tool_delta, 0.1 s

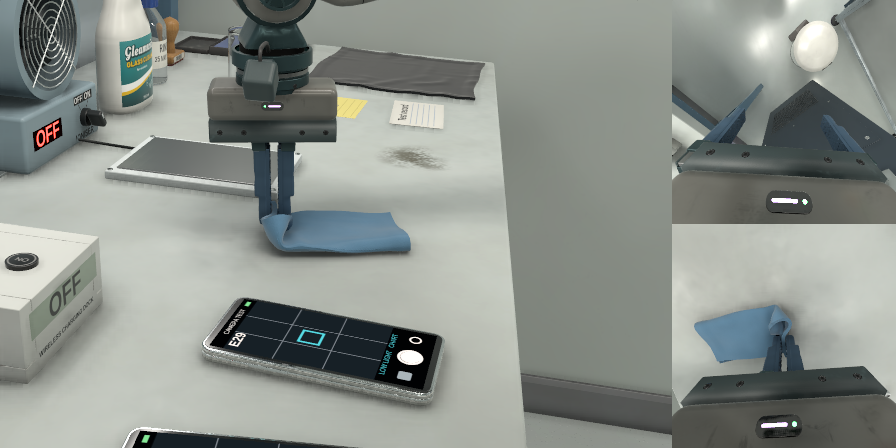R -38 290 671, 5 100 0, -100 5 -6, 7. L 251 218 -271, 0 100 0, 58 0 -82, 110. Camera 314, 3 41 91, 100 -7 0

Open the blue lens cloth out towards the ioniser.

R499503501500500500524 L499499500
